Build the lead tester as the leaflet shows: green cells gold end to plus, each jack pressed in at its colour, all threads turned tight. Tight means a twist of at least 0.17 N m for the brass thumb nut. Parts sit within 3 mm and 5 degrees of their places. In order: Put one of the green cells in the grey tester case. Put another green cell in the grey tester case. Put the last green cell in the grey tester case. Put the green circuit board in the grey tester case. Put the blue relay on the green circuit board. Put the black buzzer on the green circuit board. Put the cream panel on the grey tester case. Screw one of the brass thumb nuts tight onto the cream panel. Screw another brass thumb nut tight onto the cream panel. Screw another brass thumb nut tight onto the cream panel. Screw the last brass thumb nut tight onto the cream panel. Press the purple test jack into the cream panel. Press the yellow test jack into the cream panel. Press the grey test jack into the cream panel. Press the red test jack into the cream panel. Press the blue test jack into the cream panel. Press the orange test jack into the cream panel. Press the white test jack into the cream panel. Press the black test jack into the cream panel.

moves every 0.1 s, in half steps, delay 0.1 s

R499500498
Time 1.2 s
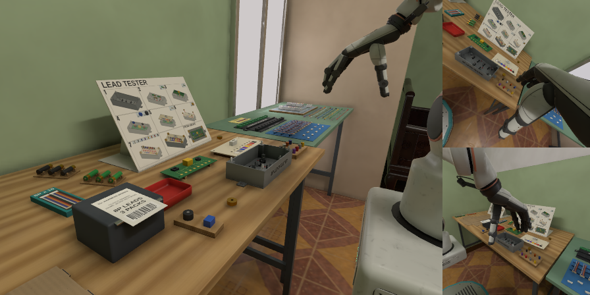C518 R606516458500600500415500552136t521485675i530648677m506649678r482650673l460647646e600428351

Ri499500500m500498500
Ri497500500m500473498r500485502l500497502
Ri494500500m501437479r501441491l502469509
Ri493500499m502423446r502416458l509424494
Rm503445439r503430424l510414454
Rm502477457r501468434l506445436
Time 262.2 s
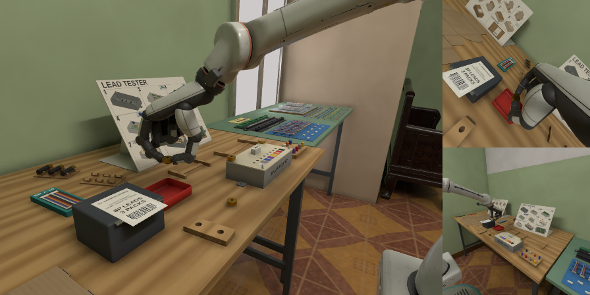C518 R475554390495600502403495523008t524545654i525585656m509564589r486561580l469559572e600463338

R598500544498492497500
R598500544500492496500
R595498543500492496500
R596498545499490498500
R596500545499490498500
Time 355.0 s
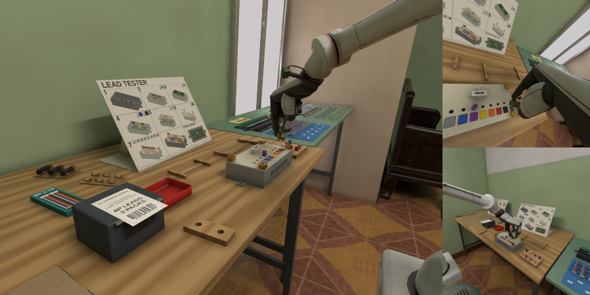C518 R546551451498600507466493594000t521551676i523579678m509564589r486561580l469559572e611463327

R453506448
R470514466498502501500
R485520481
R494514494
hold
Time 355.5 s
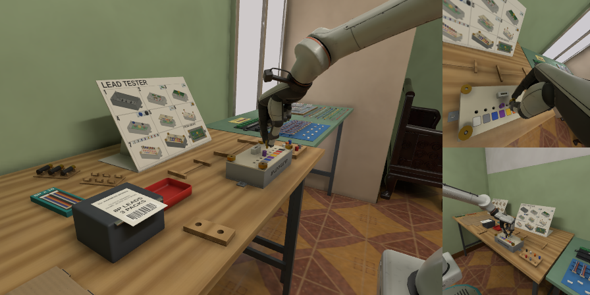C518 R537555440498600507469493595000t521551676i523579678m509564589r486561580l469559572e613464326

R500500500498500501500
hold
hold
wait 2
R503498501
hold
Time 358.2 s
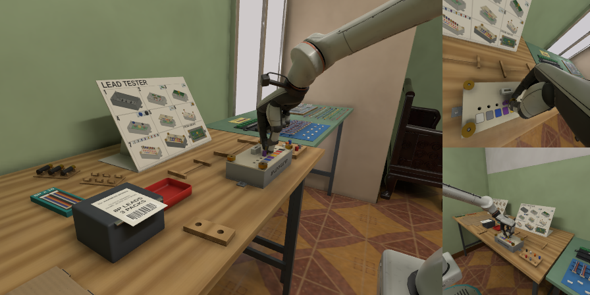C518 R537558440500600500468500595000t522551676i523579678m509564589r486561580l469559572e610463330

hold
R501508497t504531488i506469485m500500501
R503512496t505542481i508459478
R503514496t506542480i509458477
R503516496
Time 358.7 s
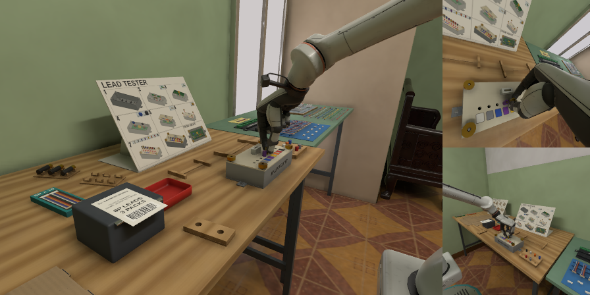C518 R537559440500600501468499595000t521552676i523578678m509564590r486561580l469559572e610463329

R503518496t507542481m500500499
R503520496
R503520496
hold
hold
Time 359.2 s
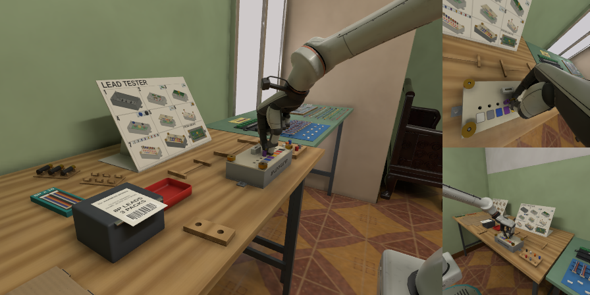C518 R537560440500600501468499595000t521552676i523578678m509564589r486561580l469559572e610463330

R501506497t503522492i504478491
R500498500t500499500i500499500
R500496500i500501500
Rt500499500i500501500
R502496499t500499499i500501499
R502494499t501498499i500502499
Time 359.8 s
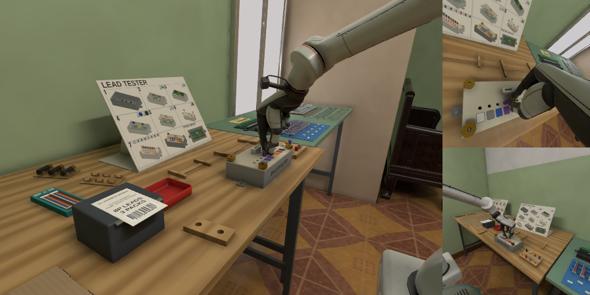C518 R537560440500600500468500595002t521549676i523581678m509564589r486561580l469559572e610463330

Rt500496500i499505499m500499506r500497504l500500503
Rt500497501i499506500r500496505l500499505
Rt500499501i499504501m499498511r500497509l501496506
Rm499500506r500500506l501497507
R500496500i500499500m499501506r500500504l500500504
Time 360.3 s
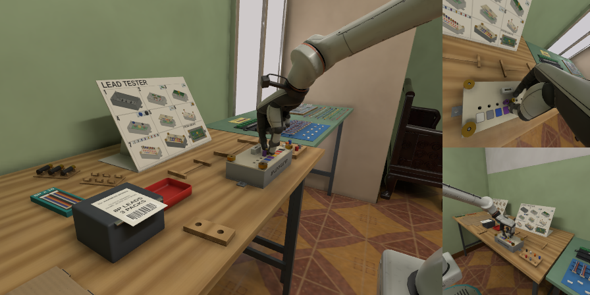C518 R537559440500600500468500595007t521546676i522588678m509562599r486557588l469556579e610463330

R500482500m500500503r500500503l500501504
R504470503m500500503r500500503l501500503
R523468521501498502500m500500503r500500503l501499503
R545474544501496502500m499500503r500500503
R561490560503494501500
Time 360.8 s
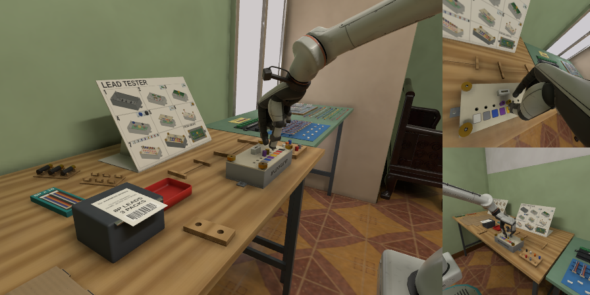C518 R542553445500600500467500594006t521546677i522586678m509562604r486557593l470556584e610463329

R571506570503494501500
R577514576503496501500m500500501
R577512576504496500500i501500500
R575512573504494500500
R575514573504494500500m499500500
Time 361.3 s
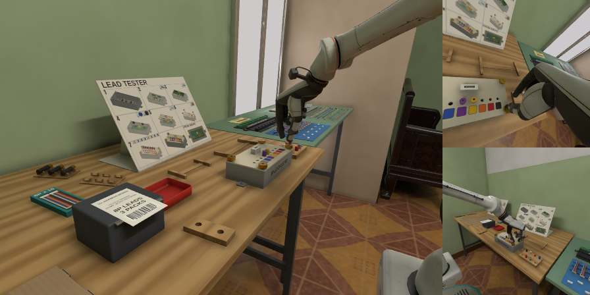C518 R560555463499600502462498593006t521546677i523586678m508562606r486557594l470556585e606463339

R575514573504494500500
R570512569504496500500
R562512559504496500500
R552510549504496500500
R538506536504498500500
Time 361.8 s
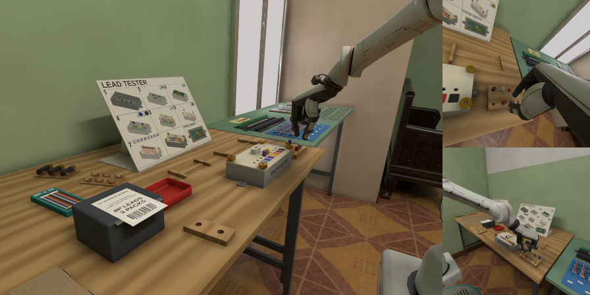C518 R578559482498600504457496590006t521546677i523586678m507562606r486557594l470556585e606465354

R523502521
R510500510m499500500
R501500502502500499500
hold
R501498497i501500500m499500500
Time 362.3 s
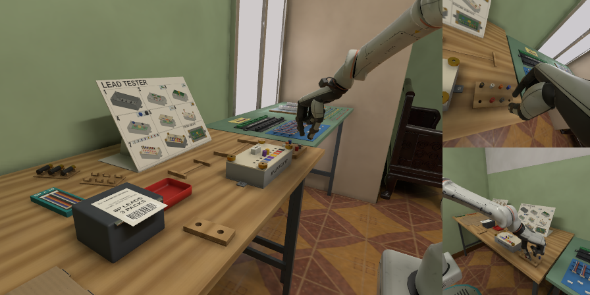C518 R583560487498600505457494590006t521546677i524586678m507562606r486557594l470556585e606466357

hold
Rm499500500
hold
Ri500501500m499500500
hold
Ri500501500
Ri501501500m499500499
hold
Rm498499500
R499498498
Ri500501501
R498498497i501502501m499500499
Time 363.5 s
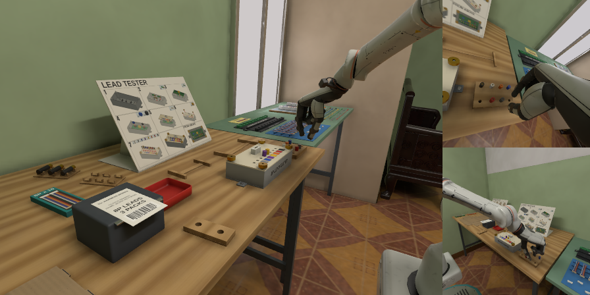C518 R583560487498600505457494590006t521546677i527585678m504562607r486557594l470556585e606466357

Rm498500499
Ri501501500
hold
Ri501501500m498500499
Ri501502500
Rm498499499
Ri501502500
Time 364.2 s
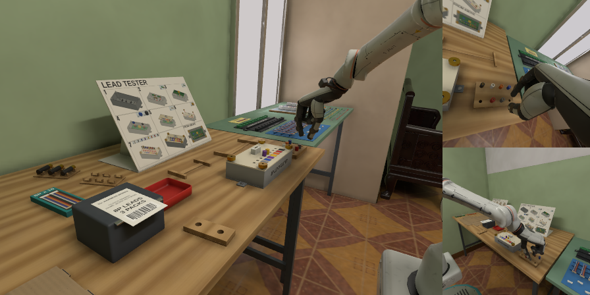C518 R583560487498600506457494590006t521546677i530585678m502562606r486557594l470556585e606466357

Rm498499500
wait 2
R500478500m499500499
R500460500
R501456497
R501466497r499499500
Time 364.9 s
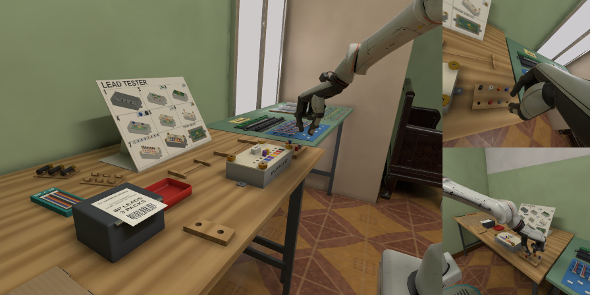C518 R583554487498600506457494590006t521546677i531585678m501562606r486558594l470556585e606465355

R500480500
hold
R499500498
hold
Ri501502501
Rt500494502i503509503m499500504
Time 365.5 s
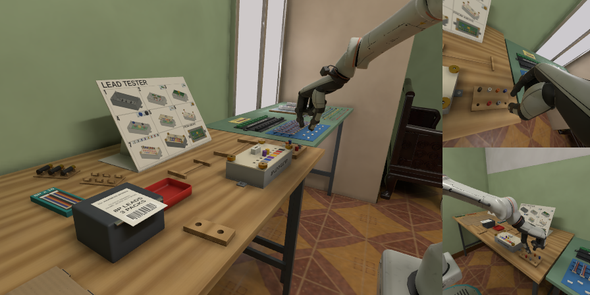C518 R583552487498600505457494590006t521546677i531585678m501562606r485557594l469556585e606465354

Rt499475504i505527505m500504527
Rt500454502i509546502m499530556
Rt501452498i509544499m501566565
Rt501463495i509534495m499575542
Ri499519495m497550515
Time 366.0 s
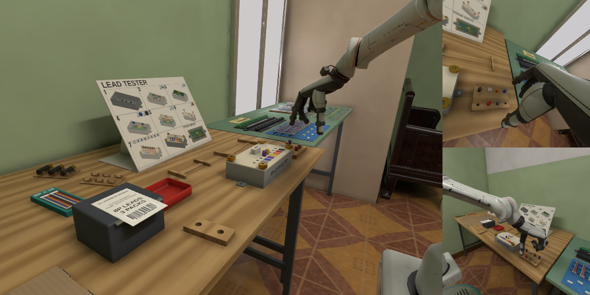C518 R583552487498600505457494590116t522493678i543640680m503621678r485557594l469556585e606465354

Rm501528500
Rt500497499i494503499m501513499
Ri497505499m503508499
Ri498505498
Ri498504499m502501500
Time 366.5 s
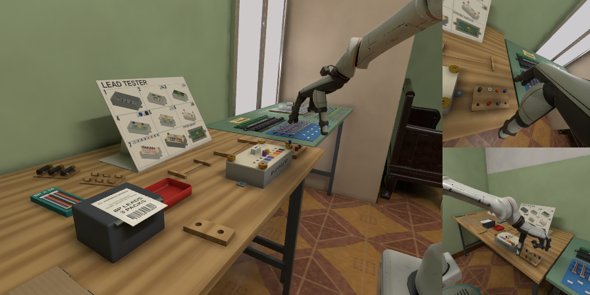C518 R583552487498600505457494590136t521484675i537647677m506649678r485557594l469556585e606465354

hold
Ri497501500m501496500
Ri494500500m500472496
Ri490500500m499434475
Ri490499499m501423442
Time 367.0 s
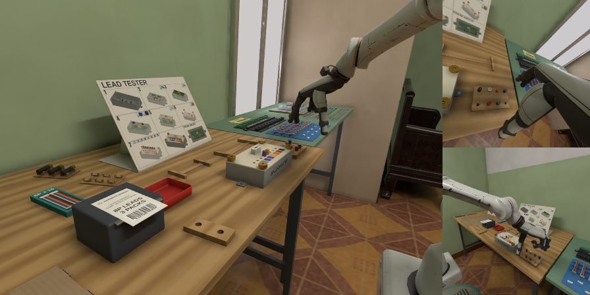C518 R583552487498600505457494590126t521484675i530649677m506615672r485557594l469556585e606465354

Ri492500499m502447436
Rm502480456
hold
Rm501499495
hold
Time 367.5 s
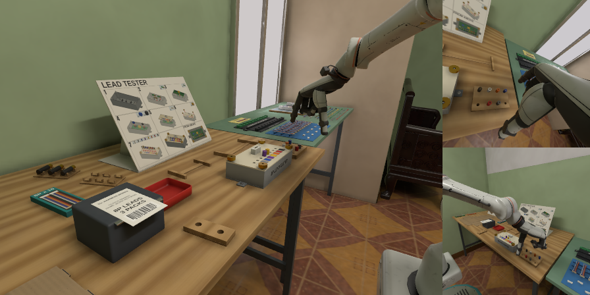C518 R583552487498600506457494590099t521484675i522649676m509562606r485557594l469556585e606465354

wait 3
Rt500510501i500487502
Rt500516501i500482502
Rt500516501i500483501
Rt500513500i500487500
Rt500513500i500487500
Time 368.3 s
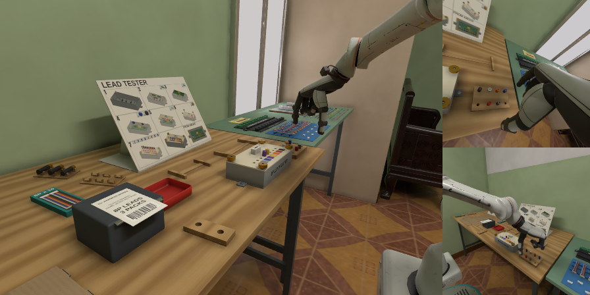C518 R583552487498600505457494590071t522502676i522628678m509562606r485557594l469556585e606465354

Rt500514500i500486500
Rt500513500i500487500
Rt500511500i500488500
Rt500510500i500488500
Rt500509500i500489500
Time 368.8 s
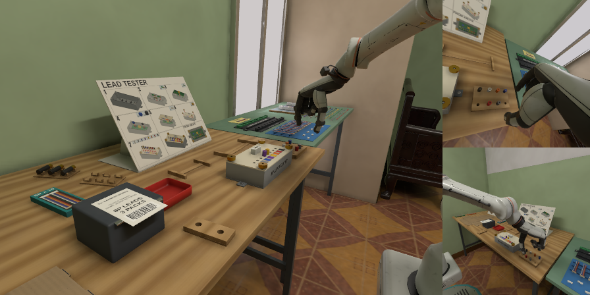C518 R583552487498600505457494590041t522522676i522607678m509562606r485557594l469556585e606465354

Rt500509500i500489500
Rt500510500i499489500
Rt500510500i500489500
Rt500510500i500489500
Rt500510500i500495500
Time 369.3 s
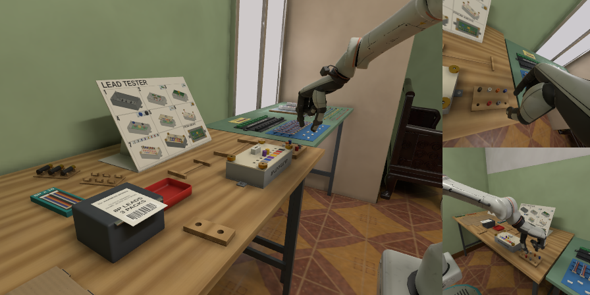C518 R583552487498600505457494590018t522536677i522590678m509561605r485557594l469556585e606465354

Rt500510500i500496500
Rt500507498i501491497m500500499r500501498l501500499
Rt500499500i500498500m500501500r500500499l501500500
Rt500499500
Rt501515496i502488496m500500498r500500498l501500498
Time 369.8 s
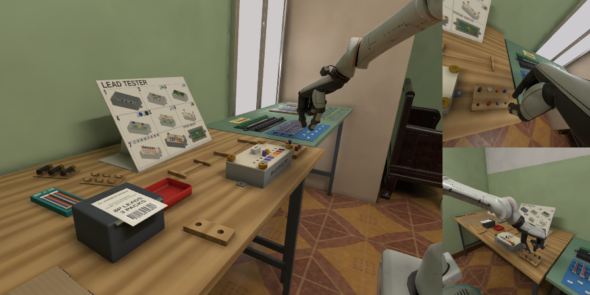C518 R583552487498600505457494590008t522544676i522585678m509562605r485557594l470556584e606465354

Rt500500501i500501500m500500501r499500500l501500500
Rt499500500i499500500m500500501
Rt501508498i501493498m500500498r500501498l500500499
Rt500499501i499505502m500499500r500500501l500500501
Ri499507502m500500501
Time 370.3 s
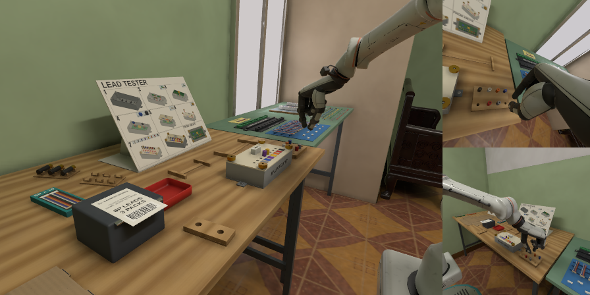C518 R583552487498600505457494590000t522554674i524576676m509562604r485557592l469556583e606465354

Rm500500502
Rl501500500
hold
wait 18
R501506497
R501514497
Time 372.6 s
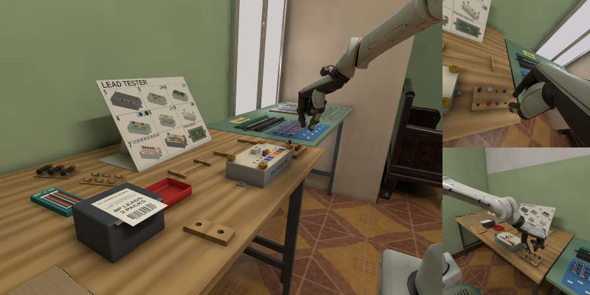C518 R583552487498600506457494590006t522547677i522586678m509562606r485557594l469555585e606465354

R500522500
R500524500
R499524498
R499520498
R499514498
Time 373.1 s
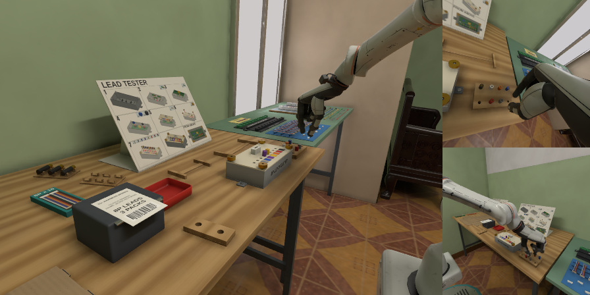C518 R583558487498600505457494590006t522547677i522586678m509562606r485557594l469555585e606466356

R501510497
hold
R499502498
hold
hold
hold
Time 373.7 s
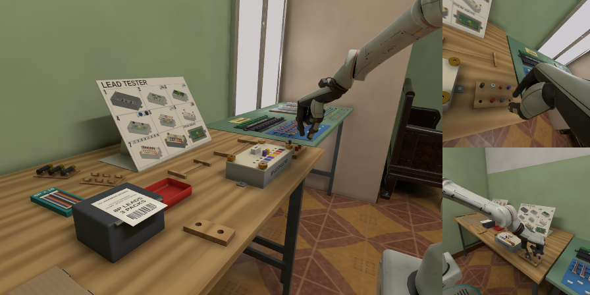C518 R582560487498600505457494590006t522547677i522586678m509562606r485557594l469555585e606466357

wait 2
R486508496
R472520495
R472534495
R484536495501500502500
R494530497
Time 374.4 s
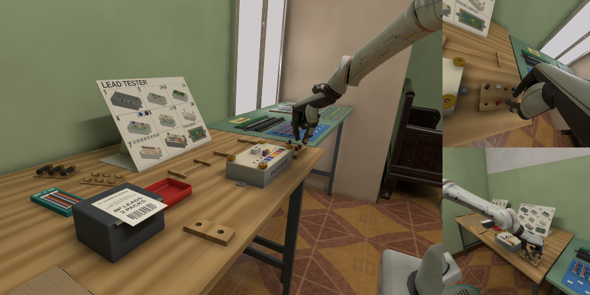C518 R577568486497600505457494590006t522547677i522586678m509562606r485557594l469555585e605466358

R499520498
R499510498
hold
hold
Rt500504500i500497500
Rt500506500i501495500
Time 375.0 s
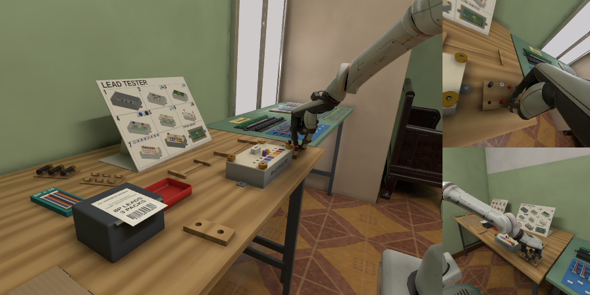C518 R577570486497600506457494590005t521547677i522586678m509562606r485557594l469555585e605467359

Rt500502500i501494500
Ri500494500
Rt500503499i500498499
Rt501508498i501496498m500500497r500501498l501500498
Rt501511497i501495497m500499495r501500496l501501496
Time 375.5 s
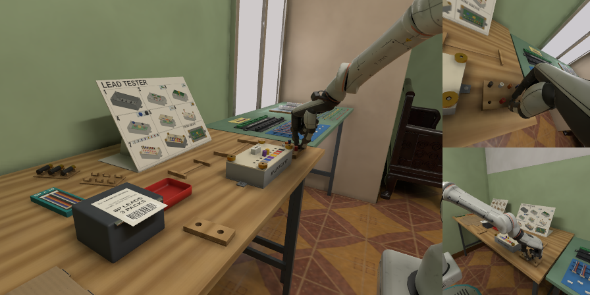C518 R577570486497600506457494590000t521550677i523581678m509562605r485557594l469556584e605467359

Ri501494498r501500496
Ri501493498m500500495r501500496l501501496
Rm500500495r500500496l501501497
Ri501492498r500501496l501501497
R502496499t501510497i501490497m500500496r500501496l501501497
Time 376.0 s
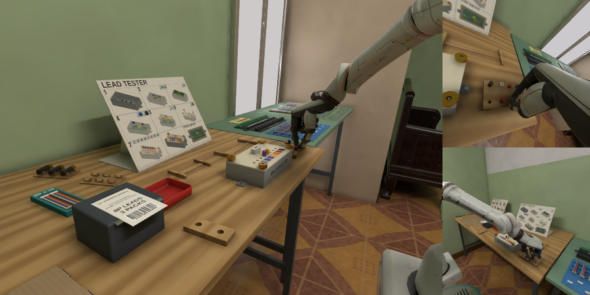C518 R577570486497600506457494590000t521552676i523581678m509561597r486557586l470557578e605467359

R501484497t501515495i502485494m500500496r500501496l500501497
R498466497500498500500t502518494i503483493m500500496r500501496l500501497
R492444490500492500500i503482493m500500496r500501496l500501497
R484432479500488500500t502519494m500501496l500501497
R465438458500484500500t502520493i503481493r499502498
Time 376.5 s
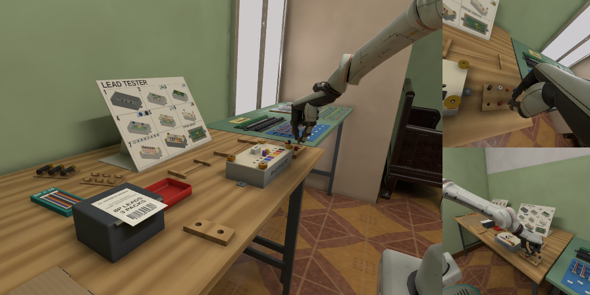C518 R576559484497600506452493588000t521552676i523580677m510562591r486558581l469559573e605465355

R446456436500482500500t502521493m500502498
R437476423499482498500r499502499
R433488420500482500500r500502499
R431494421498480501500
R431496421498480501500
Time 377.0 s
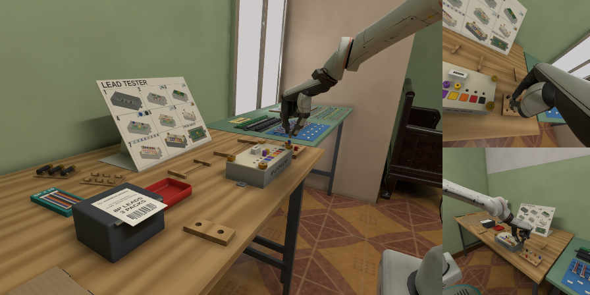C518 R559552464497600506438493578000t521553676i523581678m510564589r486561580l469559572e606463339

R433496420498482501500
R432494419497482502500
R433494420497480502500
R432496423498480501500
R435498424498482501500
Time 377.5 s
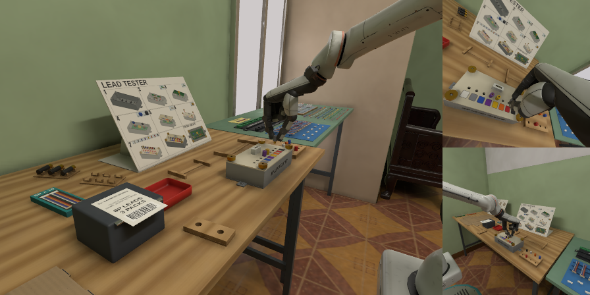C518 R540551442496600505425493566000t521553676i523581678m510564589r486561580l469559572e609463328

R439498426498484501500
R445502434497484502500
R456506449497488504500
R471516468497492504500
R486518483498494501500
